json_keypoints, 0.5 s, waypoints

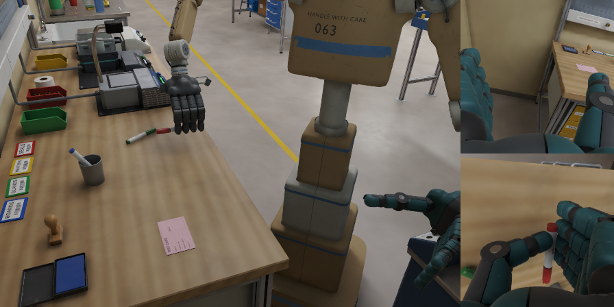R 276 -480 77, 30 26 -92, 61 69 39, 4, tips 0 9 165, 43 39 186, 14 39 186, -14 39 186, -43 39 186. L 626 268 149, 73 -68 -7, -65 -72 22, 156, tips 0 97 180, 43 -93 183, 14 -93 183, -14 -93 183, -43 -93 183. Camera 1310 175 721, -77 -35 -54, -42 91 0
{"right": {"points": [239.6, -510.9, 186.6, 268.8, -488.4, 71.8, 283.4, -471.8, 81.3], "thumb": [0.0, 9.1, 165.5], "index": [42.7, 39.0, 186.1], "middle": [14.2, 39.1, 186.1], "ring": [-14.2, 39.0, 186.1], "little": [-42.7, 39.0, 186.1]}, "left": {"points": [538.2, 350.2, 157.5, 568.0, 204.7, 168.4, 683.3, 332.3, 129.2], "thumb": [0.0, 96.6, 180.2], "index": [42.7, -93.4, 183.4], "middle": [14.2, -93.4, 183.4], "ring": [-14.2, -93.4, 183.4], "little": [-42.7, -93.4, 183.4]}}

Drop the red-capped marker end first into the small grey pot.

{"right": {"points": [287.4, -507.2, 230.0, 332.6, -506.5, 118.4, 349.7, -501.0, 127.2], "thumb": [0.0, 17.7, 159.5], "index": [42.7, 31.3, 184.8], "middle": [14.2, 31.3, 184.8], "ring": [-14.2, 31.3, 184.8], "little": [-42.7, 31.3, 184.8]}, "left": {"points": [538.4, 349.9, 157.4, 568.1, 204.4, 168.5, 683.5, 332.0, 129.2]}}
